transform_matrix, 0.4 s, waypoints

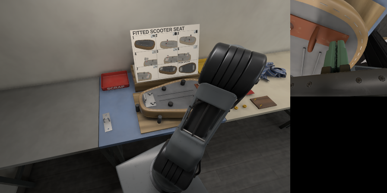R 282 -376 122, 0 1 -100, -94 -33 -1, 2. Base. Camera 9 133 647, 58 -28 -77, -43 -90 0
matrix: 0.334 -0.942 0.003 0.282 -0.942 -0.334 0.007 -0.376 -0.006 -0.005 -1.000 0.122; gripper: 0.002
base: 0.000 0.000 0.000

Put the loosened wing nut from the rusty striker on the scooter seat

matrix: 0.358 -0.934 0.003 0.283 -0.934 -0.358 0.007 -0.372 -0.006 -0.005 -1.000 0.131; gripper: 0.000
